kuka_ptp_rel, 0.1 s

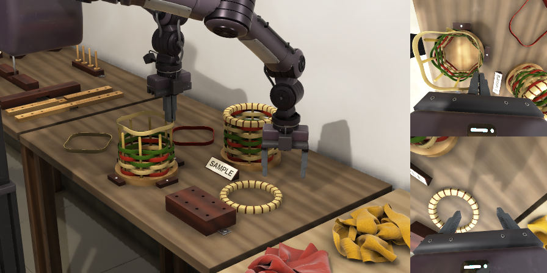R joints 73 38 -114 58 -54 6 70, 540 -340 70, 0 0 -100, 71 -71 0, 84. L joints 79 6 -107 85 -71 -10 76, 411 -31 156, 0 0 -100, 100 -5 0, 2. Torso joints 900. Base. Camera -565 -1444 821, 56 73 -39, 79 -61 -1

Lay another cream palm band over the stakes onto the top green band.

L: PTP_REL {A1 -0.49, A2 -0.12, A3 -0.34, A4 -0.52, A5 0.49, A6 -0.27, A7 -0.50}
L: GRIP(0.0)
